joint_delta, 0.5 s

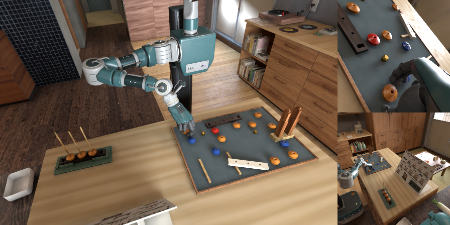R joints 97 80 -108 140 56 -53 45, 401 -172 826, 1 1 -100, 90 44 1, 46, tips 15 16 124, 23 77 126, 6 77 126, -9 40 66, -21 39 59. Torso joints 563. Base. Camera 980 -398 1444, -74 20 -64, 30 95 -6

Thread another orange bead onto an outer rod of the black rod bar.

R494500498499490504504490t500505501i500494500m500494500r500500499l500500499 B500500500
